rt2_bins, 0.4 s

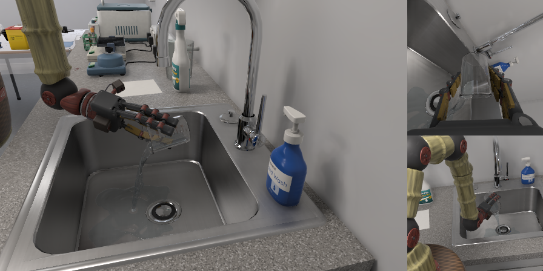R 643 -310 199, 86 -43 -28, 3 -51 86, 68. Camera 576 -904 524, 23 85 -48, 97 -25 2

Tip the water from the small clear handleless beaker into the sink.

0 128 128 132 167 95 113 132
